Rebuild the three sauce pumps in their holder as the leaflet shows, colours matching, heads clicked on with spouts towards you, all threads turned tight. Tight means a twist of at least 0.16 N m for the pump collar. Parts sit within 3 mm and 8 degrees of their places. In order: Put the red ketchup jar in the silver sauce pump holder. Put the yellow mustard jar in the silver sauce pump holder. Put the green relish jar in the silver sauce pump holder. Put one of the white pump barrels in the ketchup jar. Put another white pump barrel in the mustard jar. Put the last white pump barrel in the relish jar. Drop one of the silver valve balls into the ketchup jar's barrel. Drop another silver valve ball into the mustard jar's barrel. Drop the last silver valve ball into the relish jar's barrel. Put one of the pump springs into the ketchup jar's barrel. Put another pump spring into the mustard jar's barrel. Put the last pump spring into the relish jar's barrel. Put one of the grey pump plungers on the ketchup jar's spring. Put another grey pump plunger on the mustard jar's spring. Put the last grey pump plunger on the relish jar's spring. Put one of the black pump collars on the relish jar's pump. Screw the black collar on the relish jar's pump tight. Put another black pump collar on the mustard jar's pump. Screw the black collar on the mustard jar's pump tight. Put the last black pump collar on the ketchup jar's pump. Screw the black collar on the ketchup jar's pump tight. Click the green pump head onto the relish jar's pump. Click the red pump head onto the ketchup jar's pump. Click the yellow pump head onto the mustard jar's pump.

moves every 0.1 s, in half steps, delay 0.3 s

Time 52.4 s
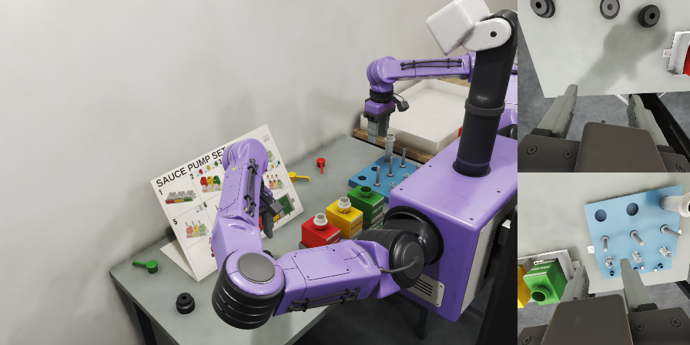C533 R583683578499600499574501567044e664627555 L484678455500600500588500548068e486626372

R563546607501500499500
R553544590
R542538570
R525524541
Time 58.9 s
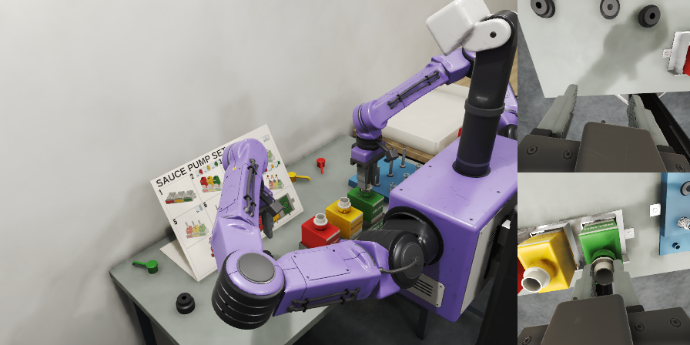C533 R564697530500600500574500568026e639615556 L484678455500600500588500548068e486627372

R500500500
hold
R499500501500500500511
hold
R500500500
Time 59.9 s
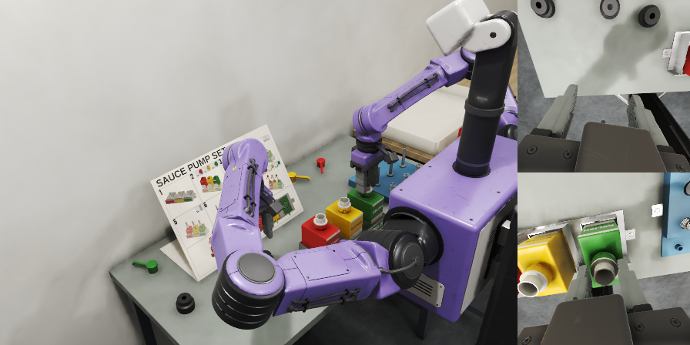C533 R564698530500600500574500568037e639616556 L484678455500600500588500548068e486627372

R566476537e589524499
R586514550500500500500e606554504
R592544556500500500496e608576502
R591566554
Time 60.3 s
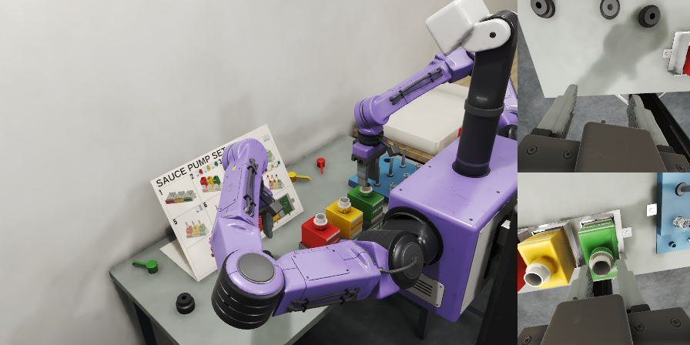C533 R567691532500600500574500568034e647615555 L483678455500600500588500548068e486626372

R588574552501500499496
R588574552
R589570553
R594566554
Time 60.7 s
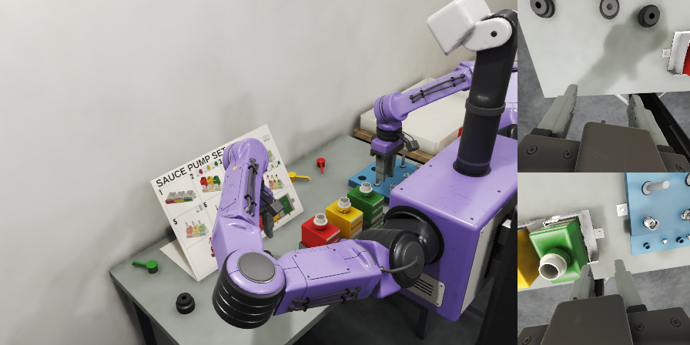C533 R583699542499600500574501568026e667630554 L484678456500600500588500548068e486626372

R592560553
R579548547
R562534536
R537520522
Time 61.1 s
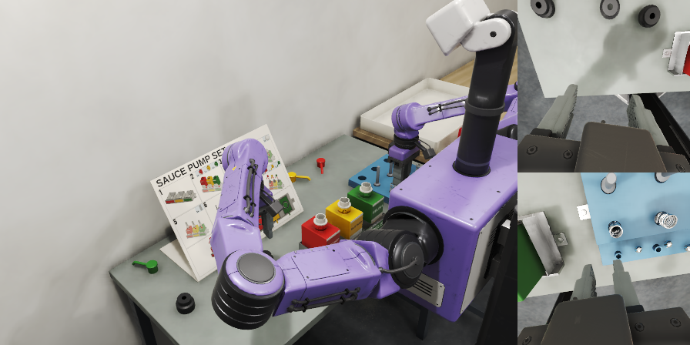C533 R596709550499600500574501568026e680645548 L484678455500600500588500548068e486626372

hold
hold
R501500501
hold
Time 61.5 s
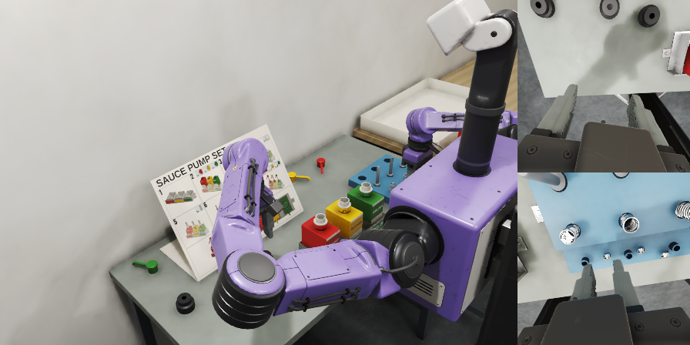C533 R608716557499600500574500568026e690661537 L484677455500600500588500548068e486626372

R500502500
R500520500
R500540500
R500554500
R501556499
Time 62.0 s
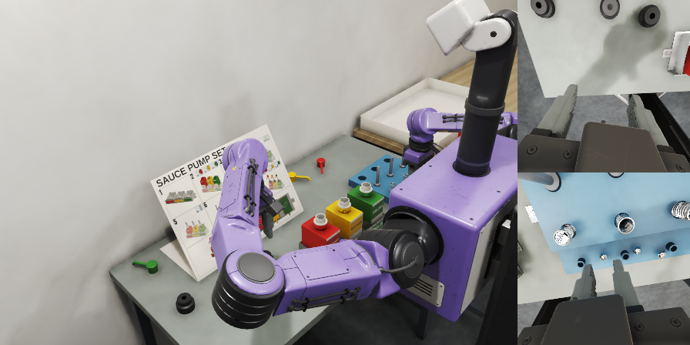C533 R609716557500600500574500568026e690661537 L484678455500600500588500548068e486626372

R501546499
R500532500
R500516500
R500506500
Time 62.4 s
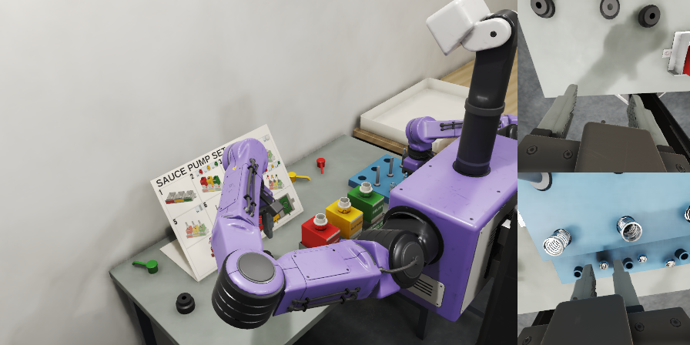C533 R609725557500600500574500568026e690660538 L484678456500600500588500548068e486626372

hold
R500500500500500500484
hold
hold
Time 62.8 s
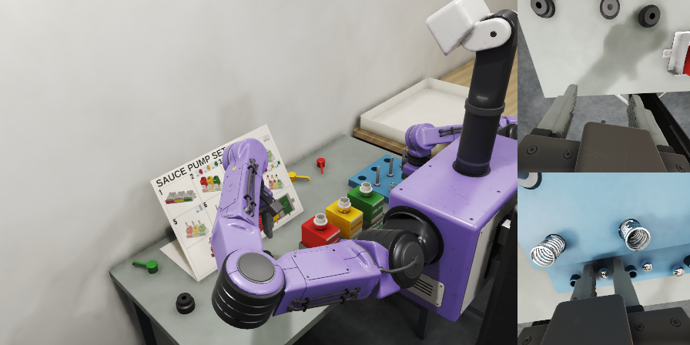C533 R609729557500600500574500568026e689660538 L484678456500600500588500548068e486626372

R500500500500500500496
R500496500
R500470500
R497438497
R482408487
